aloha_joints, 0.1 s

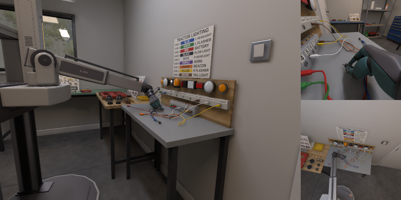R joints -29 76 293 -54 -93 158, 782 203 808, 55 -30 -78, -36 -93 11, 0, tips 16 39 121, 16 61 122, 7 33 76, -8 28 68, -17 30 59. Torso joints 634. Base. Camera 440 -928 1074, 21 96 -17, 98 -21 2
[-0.515, 1.322, 0.293, -0.934, -1.630, 2.751, 0.00, 0.016, 0.039, 0.121, 0.016, 0.061, 0.122, 0.007, 0.033, 0.076, -0.008, 0.028, 0.068, -0.017, 0.030, 0.059, 0.634, 0.000, 0.000, 0.000]

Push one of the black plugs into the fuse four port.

[-0.534, 1.353, 0.257, -0.922, -1.584, 2.706, 0.00, 0.018, 0.051, 0.116, 0.017, 0.052, 0.120, 0.007, 0.032, 0.072, -0.008, 0.028, 0.065, -0.017, 0.031, 0.057, 0.634, 0.000, 0.000, 0.000]
